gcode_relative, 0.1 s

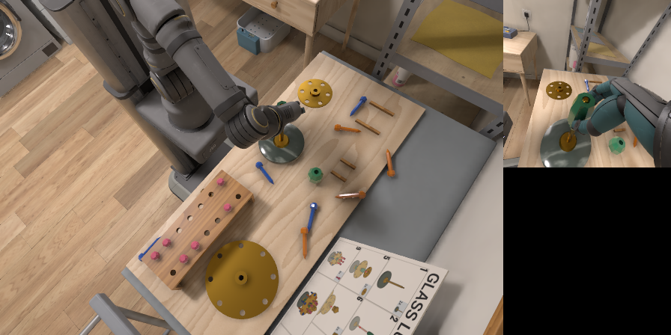R 342 91 186, -39 25 -89, 54 84 0, 29, tips 13 18 104, 20 60 105, 5 60 105. Base. Camera 573 -227 804, -30 24 -92, 77 64 -8

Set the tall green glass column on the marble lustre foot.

G91 G1 X0.1 Y-0.3 Z-15.1 A0.0 B0.0 C0.0 S14.4
